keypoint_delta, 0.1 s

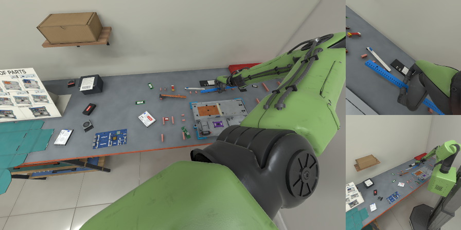R 297 595 557, -1 100 3, -22 -4 97, 3, tips 18 34 106, 19 59 108, 6 45 64, -10 42 56. Base. Camera 642, 0 86 52, 100 0 0

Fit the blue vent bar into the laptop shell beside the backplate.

R500473500498499504500500495t501505498i501495498m500500500r500499500
